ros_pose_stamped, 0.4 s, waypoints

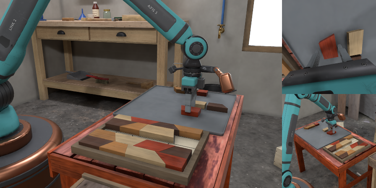R 779 282 595, 0 0 -100, 6 100 0, 56. Camera 939 -603 926, -36 88 -30, 93 38 -1
pose: {position: {x: 0.7789, y: 0.2822, z: 0.5952}, orientation: {x: -0.030, y: -1.000, z: 0.001, w: 0.000}}
gripper: {position: 0.0561}

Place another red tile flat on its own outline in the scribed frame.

pose: {position: {x: 0.7795, y: 0.2826, z: 0.5933}, orientation: {x: -0.029, y: -1.000, z: 0.001, w: 0.000}}
gripper: {position: 0.0374}
